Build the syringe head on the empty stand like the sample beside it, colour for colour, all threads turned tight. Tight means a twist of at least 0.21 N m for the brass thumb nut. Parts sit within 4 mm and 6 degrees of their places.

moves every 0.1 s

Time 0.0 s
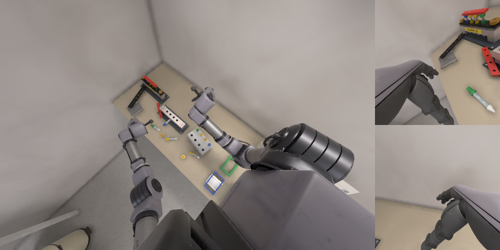C571 R519668356463586536576505565096t515488623i526605624m505606625r484606622l460602603e567653263 L418708317500600500574500433096t515512623i526395624m505394625r484394622l460398603e462631227 E453571

hold
L499500499
L494500497501499502500
L486500494501499506500
L477499489502498510500
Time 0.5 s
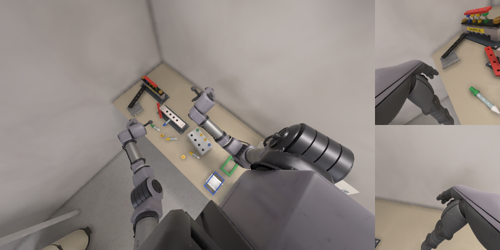C571 R519668356463586536576505565096t515488623i526605624m505606625r484606622l460602603e567653263 L415708316496600501574503433096t515512623i526395624m505394625r484394622l460398603e462632226 E453571

L469497484503498513500
L462495478504498517500
L457491473504498521500
L455486467504498524500
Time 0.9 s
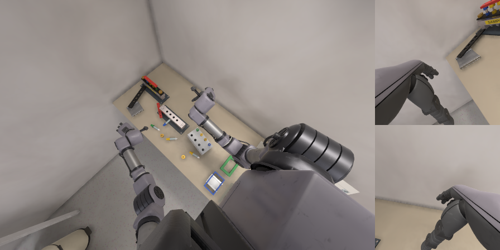C571 R519668356463586536576505565096t515488623i526605624m505606625r484606622l460602603e567653263 L399705308473596505573524436096t515512623i526395624m505394625r484394622l460398603e464638218 E453571

L453479460503499527500
L455472455502501530500
L461465453502503531500
L469465453504506530500
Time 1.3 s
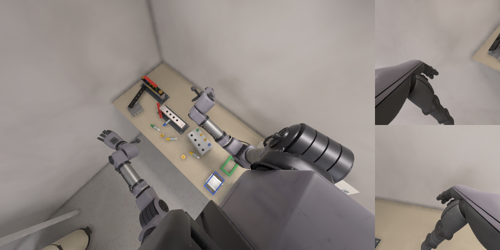C571 R519668356463586536576505565096t515488623i526605624m505606625r484606622l460602603e567653263 L380693290438578510556553437096t515512623i526395624m505394625r484394622l460398603e468646204 E453571

L480472456508511526500
L493483462509517519500
L506491465506523512500e506509453
L516499466501527506500e506507452
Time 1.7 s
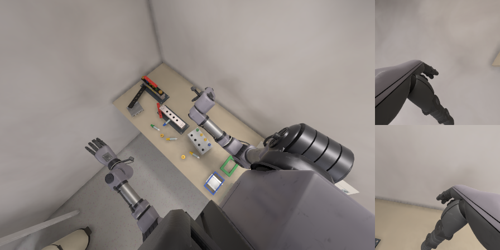C571 R519668356463586536576505565096t515488623i526605624m505606625r484606622l460602603e567653263 L375684275423555533523572435096t515512623i526395624m505394625r484394622l460398603e471652185 E453571

L524507465495527501500
L529515462490526495500
L530520459485523491500
L529523455482518489500
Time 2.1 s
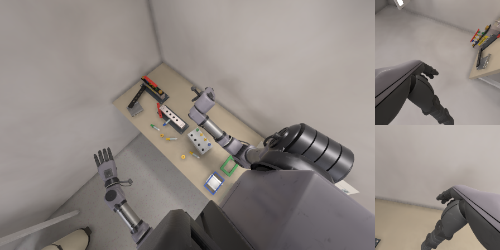C571 R519668356463586536576505565096t515488623i526605624m505606625r484606622l460602603e567653263 L387689260442563551499563422096t515512623i526395624m505394625r484394622l460398603e474652166 E453571

L527525451479514487500
L523523450478510487500
L517518453479505488500
L513515457481502490500
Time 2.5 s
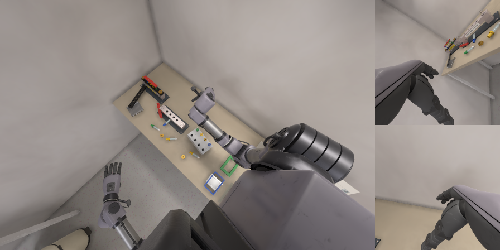C571 R519668356463586536576505565096t515488623i526605624m505606625r484606622l460602603e567653263 L398699239463586536495537407096t515512623i526395624m505394625r484394622l460398603e475650151 E453571

L510511464485500492500
L507507472488499494500
L504504480491499496500
L502502490495500498500
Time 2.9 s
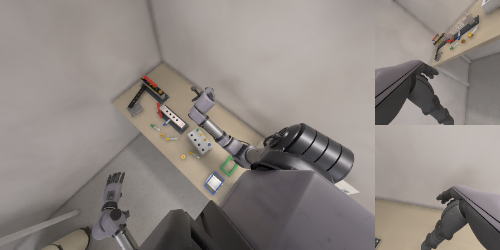C571 R519668356463586536576505565096t515488623i526605624m505606625r484606622l460602603e567653263 L401703226471594520498520402096t515512623i526395624m505394625r484394622l460398603e476648144 E453571

hold
hold
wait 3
L500500500r500505501
Lr502528499l503515506
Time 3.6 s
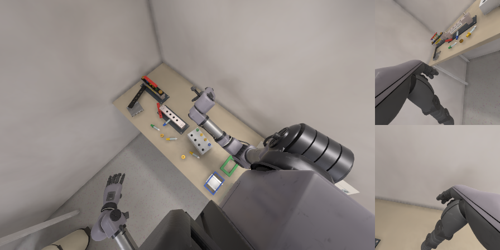C571 R519668356463586536576505565096t515488623i526605624m505606625r484606622l460602603e567653263 L402703225471594518498518402096t515512623i526395624m505394625r484395622l460398603e476648144 E453571

Lr505559477l510546501
Lr504558451l513562476
Lr502533448l508545453
hold
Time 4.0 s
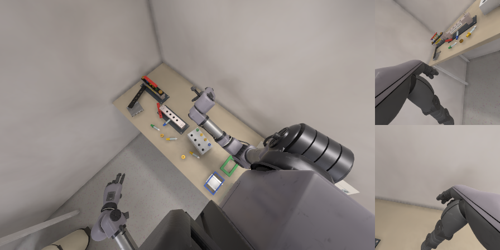C571 R519668356463586536576505565096t515488623i526605624m505606625r484606622l460602603e567653263 L402703225471594518498518402096t515512623i526395624m505394625r489460577l473462582e476648144 E453571

Lr500501491l500501481
Lr500500497l500500495
Ll500499496 B500500499
B502502494
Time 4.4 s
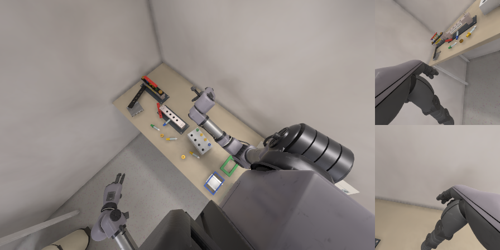C571 R519668356463586536576505565096t515488623i526605624m505606625r484606622l460602603e567653263 L402703225471594518498518402096t515512623i526395624m505394625r489460566l473463561e476648144 E453571

B504505487
B507508478
B509511470
B511513463
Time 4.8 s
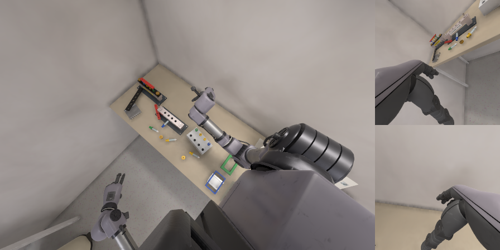C570 R524668358464586537577505564096t515488623i526605624m505606625r484606622l460602603e570653264 L405703229472594519496518402096t515512623i526395624m505394625r489460566l473462559e477648147 E453571

B514516455
B516518448
B518520441
B520521436
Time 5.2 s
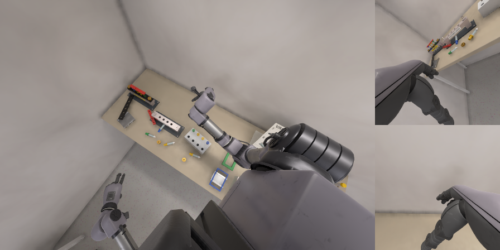C571 R519665357464586537578505563096t515488623i526605624m505606625r484606622l460602603e564650262 L398700229472594519495518402096t515512623i526395624m505394625r489460566l473462559e469645146 E453571

B523524430
B524526426
B525527422
B526527417
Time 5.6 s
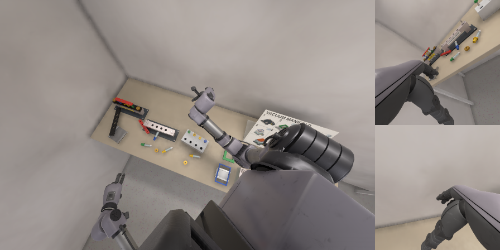C571 R525667359464586537578505562096t515488623i526605624m505606625r484606622l460602603e570651264 L404702232472594519495518402096t515512623i526395624m505394625r489460566l473462559e475647148 E453571

B527527416
B528529414
B528530413
B528530412
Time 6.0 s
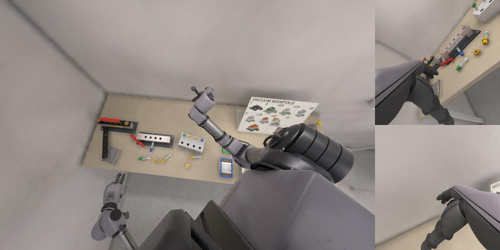C571 R521668357464586538578505562096t515488623i526605624m505606625r484606622l460602603e566652262 L399702231472594519494518402096t515512623i526395624m505394625r489460566l473462559e470647147 E453571

B528528414
B527528414
B526528417
B526527419
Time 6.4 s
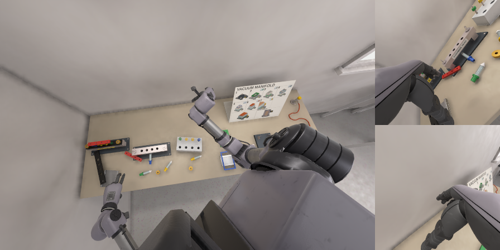C571 R522668358464586537578505562096t515488623i526605624m505606625r484606622l460602603e567652263 L400703231472594519495518402096t515512623i526395624m505394625r489460566l473462559e472648148 E453571

B525526424
B523524429
B521523434
B519521439
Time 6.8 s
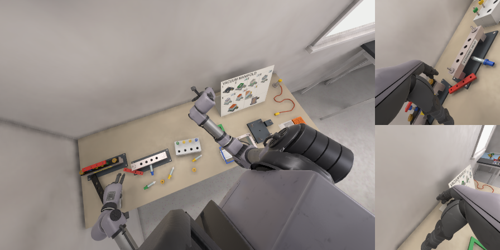C571 R520667357464586537578505563096t515488623i526605624m505606625r484606622l460602603e565652263 L399702230472594519495518402096t515512623i526395624m505394625r489460566l473462559e470647147 E453571

B517519444
B515516451
B513514458
B511512465
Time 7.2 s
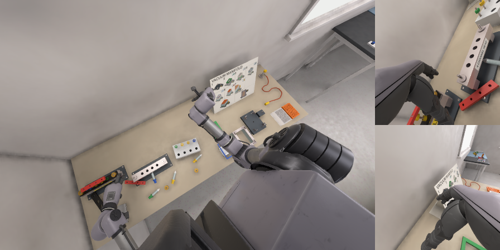C571 R523669358464586537577505564096t515488623i526605624m505606625r484606622l460602603e570653264 L404704229472594518497518402096t515512623i526395624m505394625r489460566l473462559e477648147 E453571

B508510473
B505507481
B503504489
hold
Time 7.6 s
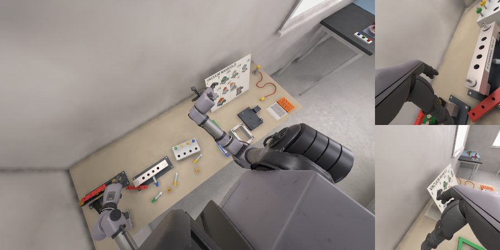C571 R522669360464586537577505564096t515488623i526605624m505606625r484606622l460602603e569653266 L403704230472594518497518402096t515512623i526395624m505394625r489460566l473462559e476649148 E453571

hold
hold
hold
hold
E506499
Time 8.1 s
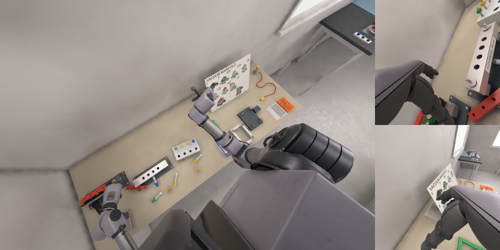C571 R522669360464586537577505564096t515488623i526605624m505606625r484606622l460602603e569653266 L403704230472594518497518402096t515512623i526395624m505394625r489460566l473462559e476649148 E453571

E528495
E561489
E595483
E621478
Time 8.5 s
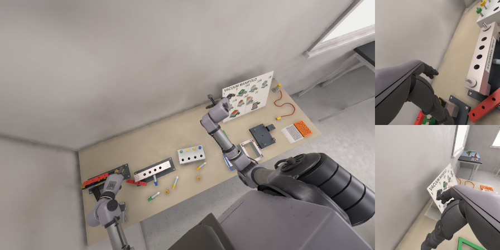C569 R543666350471586543587505549096t515488623i526605624m505606625r484606622l460602603e572651249 L403701243475594523480518404096t515512623i526395624m505394625r489460566l473462559e460646150 E467568

E630476
E623478
E600482
E564488
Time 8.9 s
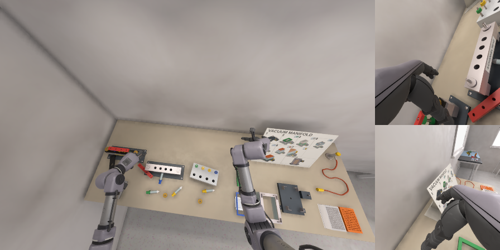C563 R591674316496586552600505500096t515488623i526605624m505606625r484606622l460602603e567658214 L417709293490594532435518427096t515512623i526395624m505394625r489460566l473462559e420653183 E496563

hold
hold
hold
hold
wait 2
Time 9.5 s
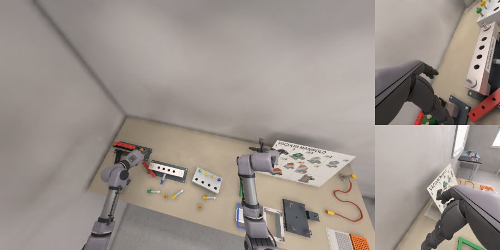C562 R601672301502586552599505487096t515488623i526605624m505606625r484606622l460602603e564656203 L425707300494594533426518436096t515512623i526395624m505394625r489460566l473462559e414651191 E500562

L499505499497500500500
L498511498494500499500t500498501i500501501m500502500
L497519496490499498500t500495501i500505501m500505500
L495527494486498497500t500492501i499508501m500508500
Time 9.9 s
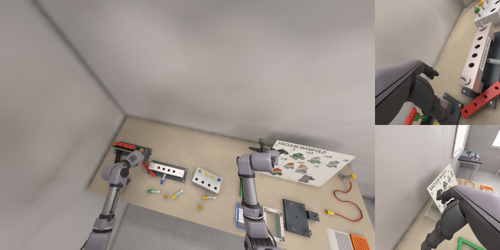C562 R601672301502586552599505487096t515488623i526605624m505606625r484606622l460602603e564656203 L424713298496597523427513433095t515509624i525400626m505397625r489460566l473462559e415652194 E500562

L494532493483498497500t500491501i499509500m500510500
L494530494483499497500t500490500i500505498m500511500
L496523495487499498500t500489500i500503498m500511500
L497514497492499498500t500489500i500504499m500511500
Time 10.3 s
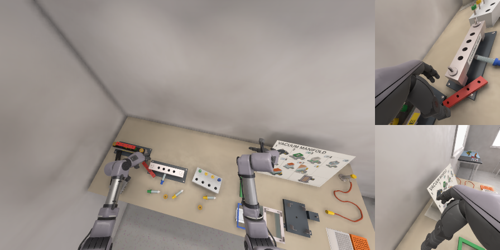C562 R601672301502586552599505487096t515488623i526605624m505606625r484606622l460602603e564656203 L422724295499600503428501430071t515496624i525408625m505411625r489460566l473462559e416653203 E500562

L498507498496500499500t500489500i499507500m500511500
Lt500489500i499510500m500511500
L500500500t500490500i499510500m500511500
Lt500492500i499511500m500505500
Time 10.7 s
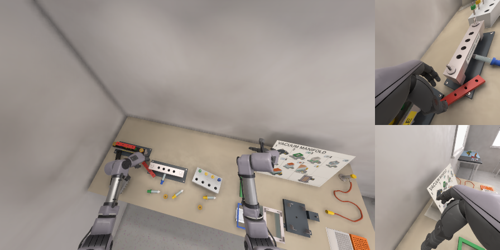C562 R601672301502586552599505487096t515488623i526605624m505606625r484606622l460602603e564656203 L422725295500600500428500431046t515483625i524420625m505425625r489460566l473462559e416653204 E500562

Lt500498500i500505500m500504500
Lt500498500i500505500m500502500
L500502500t500497500i500505500m500503500
L499506499t500498500i500502500m500501500
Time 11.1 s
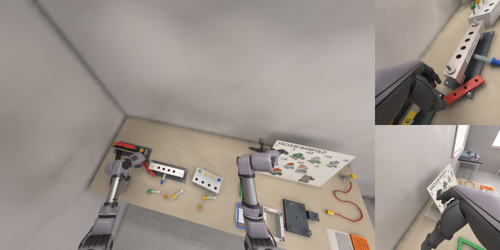C562 R601672301502586552599505487096t515488623i526605624m505606625r484606622l460602603e564656203 L422726295500600500428500431037t515479625i523427625m505428625r489460566l473462559e416653204 E500562

L499512498t500493499i500503499m500504499r500499499l500500499
L499520498t500498500i500502500m500501500r500499500l500501500
L499525498t500496500i500503500m500502500
L500524499t500502500i500501500m500499500r500500501l500500501
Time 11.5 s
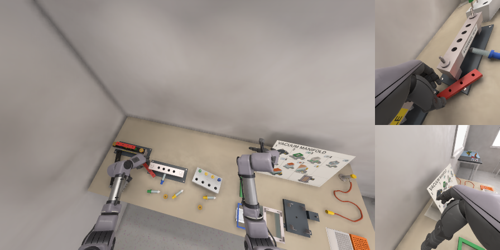C562 R601672301502586552599505487096t515488623i526605624m505606625r484606622l460602603e564656203 L421734294500600500428500431031t515475624i523430625m505430625r489459566l473463559e417653207 E500562

L500520500
L500513500m500499500
L500506500
hold
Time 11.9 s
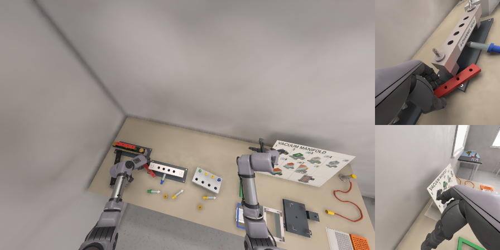C562 R601672301502586552599505487096t515488623i526605624m505606625r484606622l460602603e564656203 L421739294500600500428500431033t515477624i523430625m505429625r489460566l473462560e419654210 E500562

L500500500
Lt500499500m500501500
Lt500496500i500503500m500504500
hold
Lt500496500i500504500m500504500
Lt500496500i500504500m500504500
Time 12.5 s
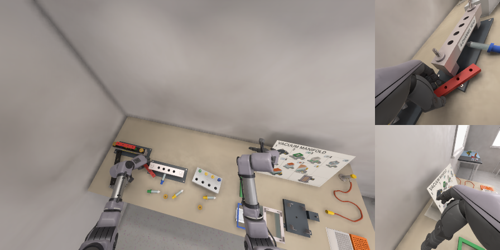C562 R601672301502586552599505487096t515488623i526605624m505606625r484606622l460602603e564656203 L421739294500600500428500431026t515474624i522433625m505433625r489460566l473462560e419654210 E500562

Lm500504500
Lt500497500i500504500m500504500
Lt500496500i500504500m500505500
Lt500501500m500499500
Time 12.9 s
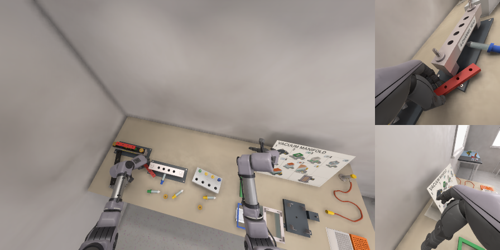C562 R601672301502586552599505487096t515488623i526605624m505606625r484606622l460602603e564656203 L421739294500600500428500431020t515471624i522437625m505437626r489460566l473462560e419654210 E500562

Lt500497499i500500499m500501499
Lt500491497i500502499m500503498r500500498l500500498
Lt501485496i500504499m500507498r500500497
Li500506499m500507498l500500497
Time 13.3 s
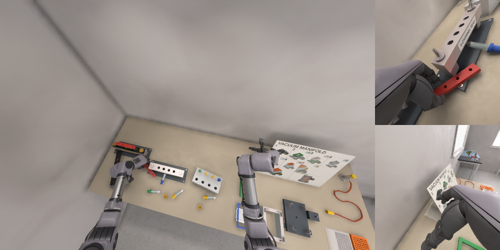C562 R601672301502586552599505487096t515488623i526605624m505606625r484606622l460602603e564656203 L421739294500600500428500431018t515470624i522437625m505437625r489460565l473462558e419654210 E500562

L500498500r500500497
L500495500i499507498m500508497r500500497l500500498
L500493500l500500498
L500493500m500507497r500500497l500500498
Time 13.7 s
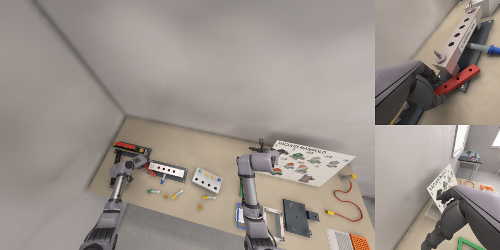C562 R601672301502586552599505487096t515488623i526605624m505606625r484606622l460602603e564656203 L421737294500600500428500430017t515470624i522437625m505437625r489460561l473462556e419654209 E500562

L500495500
Lr500499497l500499498
hold
hold
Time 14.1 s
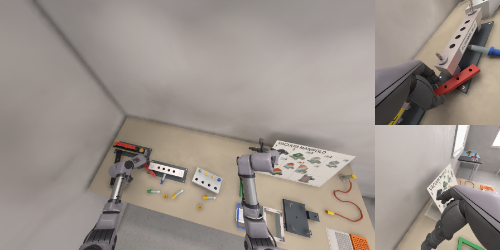C562 R601672301502586552599505487096t515488623i526605624m505606625r484606622l460602603e564656203 L421736294500600500428500431017t515470624i522437625m505438625r488459558l473462553e418654208 E500562

L496500499499500499500r500499498l500499498
L492500498498501498500
L489500498498501498500
L490500499498501498500
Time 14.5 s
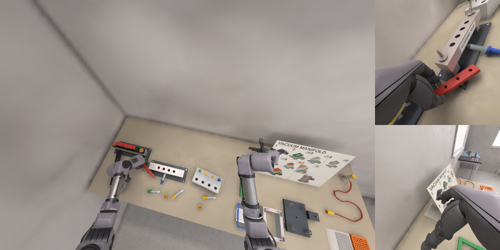C562 R601672301502586552599505487096t515488623i526605624m505606625r484606622l460602603e564656203 L419736293502600498428500431017t515470624i522437625m505438625r488458556l472461552e416653209 E500562

hold
L498499500
hold
hold
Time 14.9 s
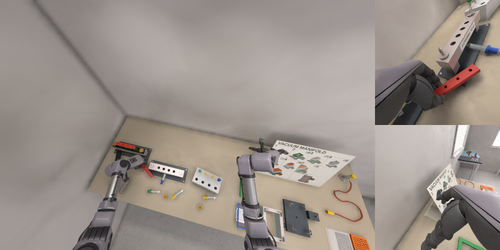C562 R601672301502586552599505487096t515488623i526605624m505606625r484606622l460602603e564656203 L417736293503600497427500432017t515470624i522437625m505438625r488458556l472461552e414652210 E500562

L493500501
L485501501
L472500503
L465501503
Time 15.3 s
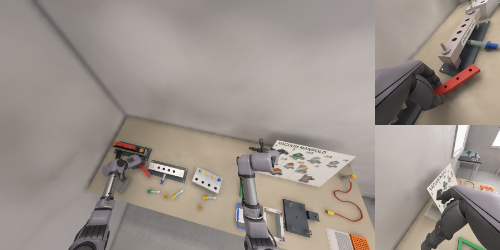C562 R601672301502586552599505487096t515488623i526605624m505606625r484606622l460602603e564656203 L411736294503600497427500432017t515470624i522437625m505438625r488458556l472461552e411651212 E500562

L467502503
L476506502
L489509501
L497510501
